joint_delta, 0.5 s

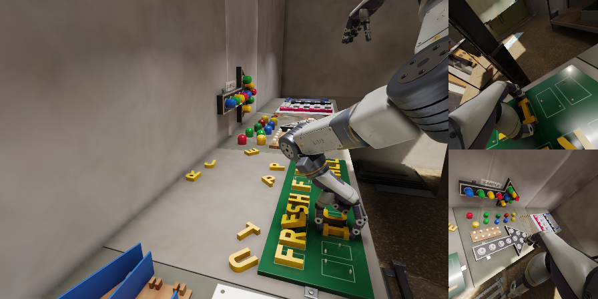R joints 99 10 -76 100 -117 102 -96, 515 57 461, 0 0 -100, 100 0 0, 96, tips 15 -12 123, 21 106 124, 4 106 125, -13 107 122, -28 104 102. L joints -56 43 22 111 73 -92 -128, 70 416 27, -10 8 -99, 55 83 1, 50, tips 15 -13 124, 24 -79 125, 7 -79 124, -10 -43 56, -22 -42 51. Torso joints 883. Base. Camera -345 784 413, 91 -22 -34, -25 -97 -3

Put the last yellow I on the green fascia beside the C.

R501499500499501500500500 L497499501502497504501509t500505500i500494500m500495500r500500501l500500500 B500500500
